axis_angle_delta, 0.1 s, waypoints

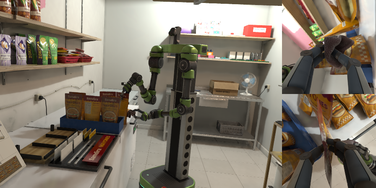R 473 -173 1083, 13 -40 -91, -95 -31 0, 0, tips 0 -9 147, 12 1 144, -12 4 148. L 343 -182 940, 80 -51 32, 51 30 -80, 0, tips 0 11 145, 12 -7 147, -12 -5 147. Base. Camera 1457 1576 1477, -55 -82 -17, -83 55 6

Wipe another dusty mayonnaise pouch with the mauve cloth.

right position: -0.3 -0.2 1.0; rotation: 0.00 0.00 -1.00 7.7; thumb: 0.0 2.1 -1.0; index: 0.0 -0.9 -0.4; middle: 0.0 -1.6 -0.8
left position: 0.0 0.1 0.0; rotation: 0.43 -0.89 0.16 0.1; gripper: 0.0; thumb: 0.0 -2.2 -1.2; index: 0.0 2.0 -1.1; middle: 0.0 1.8 -0.9
base: 0.0 0.0 0.0
